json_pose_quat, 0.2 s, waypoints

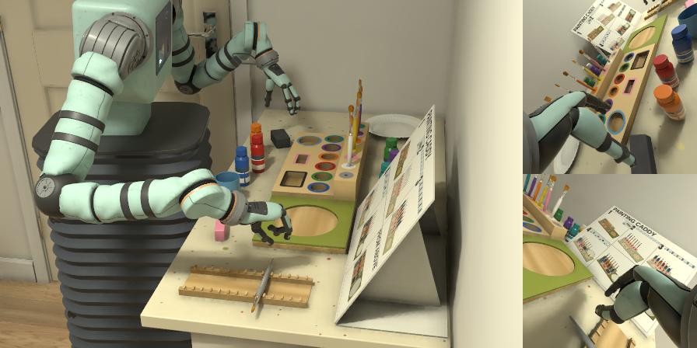R 367 -424 82, 26 25 -93, 95 14 30, 10, tips 13 23 104, 12 56 105, 5 36 62. L 351 186 120, 0 0 -100, -77 63 0, 80, tips 12 7 104, 18 -85 105, 3 -85 105. Base. Camera 425 -1572 780, -7 90 -44, 100 6 -3
{"right": {"position": [0.367, -0.424, 0.082], "rotation": [0.016, 0.631, 0.754, 0.183], "gripper": 0.010, "thumb": [0.013, 0.023, 0.104], "index": [0.012, 0.056, 0.105], "middle": [0.005, 0.036, 0.062]}, "left": {"position": [0.351, 0.186, 0.120], "rotation": [0.001, 0.428, -0.904, 0.000], "gripper": 0.080, "thumb": [0.012, 0.007, 0.104], "index": [0.018, -0.085, 0.105], "middle": [0.003, -0.085, 0.105]}, "base": [0.000, 0.000, 0.000]}

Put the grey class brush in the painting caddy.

{"right": {"position": [0.350, -0.472, 0.072], "rotation": [-0.091, 0.707, 0.678, 0.179], "gripper": 0.009, "thumb": [0.013, 0.024, 0.104], "index": [0.013, 0.055, 0.105], "middle": [0.005, 0.037, 0.062]}, "left": {"rotation": [-0.001, 0.428, -0.904, -0.001], "gripper": 0.079, "index": [0.017, -0.085, 0.106]}, "base": [0.001, 0.001, -0.001]}
